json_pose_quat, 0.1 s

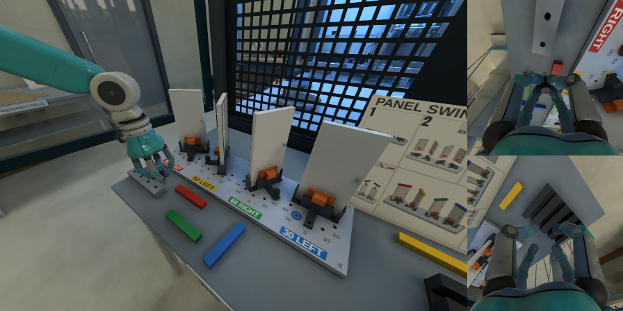R 345 -328 217, 0 0 -100, -98 21 0, 36, tips 0 -24 123, 25 0 123, 0 25 123, -25 0 123. L 349 343 85, -1 -17 -99, 70 70 -13, 10, tips 0 12 122, 12 0 122, 0 -12 122, -12 0 122. Base. Head 25 37. Camera 155 37 376, 73 34 -60, 42 -91 0
{"right": {"position": [0.345, -0.328, 0.217], "rotation": [0.001, 0.629, -0.777, -0.001], "gripper": 0.036, "thumb": [0.000, -0.024, 0.123], "index": [0.025, 0.000, 0.123], "middle": [0.000, 0.025, 0.123], "ring": [-0.025, 0.000, 0.123]}, "left": {"position": [0.349, 0.343, 0.085], "rotation": [0.029, 0.376, 0.923, -0.081], "gripper": 0.010, "thumb": [0.000, 0.012, 0.122], "index": [0.012, 0.000, 0.122], "middle": [0.000, -0.012, 0.122], "ring": [-0.012, 0.000, 0.122]}, "base": [0.000, 0.000, 0.000], "head": [0.437, 0.638]}

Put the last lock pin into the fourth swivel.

{"right": {"gripper": 0.037, "thumb": [0.000, -0.024, 0.122], "index": [0.025, 0.000, 0.124]}, "left": {"position": [0.358, 0.291, 0.086], "rotation": [0.010, 0.310, 0.946, -0.090], "gripper": 0.000, "thumb": [0.000, -0.016, 0.099], "index": [-0.026, 0.000, 0.086], "middle": [0.000, 0.025, 0.087], "ring": [0.024, 0.000, 0.088]}}
